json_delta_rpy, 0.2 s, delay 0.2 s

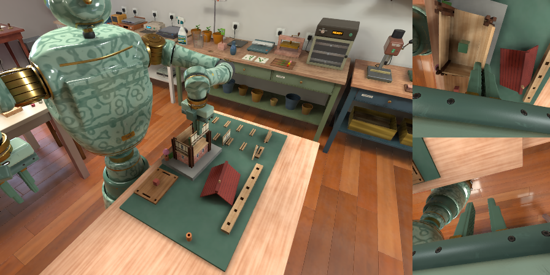R 374 -360 277, -1 0 -100, 24 -97 0, 24. L 404 165 181, -1 2 -100, 99 15 -1, 3. Base. Camera 894 -297 710, -53 55 -64, 72 70 1

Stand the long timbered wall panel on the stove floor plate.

{"left": {"position": {"x": -0.3, "y": -0.8, "z": -1.7}, "grip": 0.00}}
